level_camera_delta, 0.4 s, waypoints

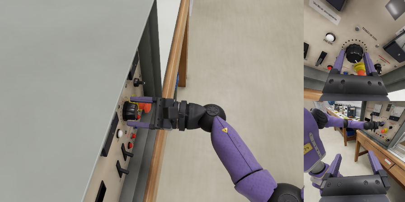R 438 429 621, -63 12 -77, -78 -19 60, 68. L -75 477 412, -99 0 17, 15 -50 85, 47. Camera 1563, -5 73 68, 100 7 0

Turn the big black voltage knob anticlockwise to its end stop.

R500500500500500500500 L500500500500500500489
